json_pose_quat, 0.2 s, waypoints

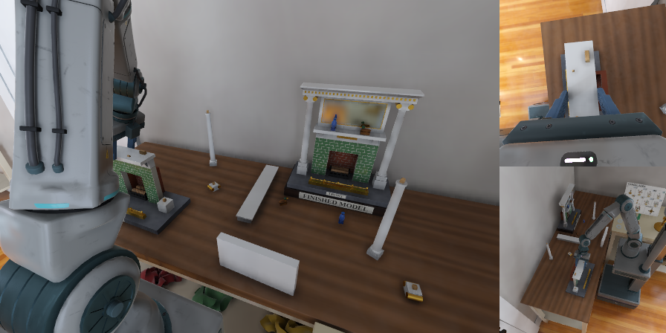R 424 330 204, 2 41 -91, 100 -4 0, 55. Base. Camera -16 -258 525, 79 33 -52, 37 -93 -2
{"arm": {"position": [0.424, 0.330, 0.204], "rotation": [0.143, -0.705, -0.678, -0.151], "gripper": 0.055}, "base": [0.000, 0.000, 0.000]}

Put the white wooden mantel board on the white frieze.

{"arm": {"rotation": [0.144, -0.705, -0.678, -0.150], "gripper": 0.064}}
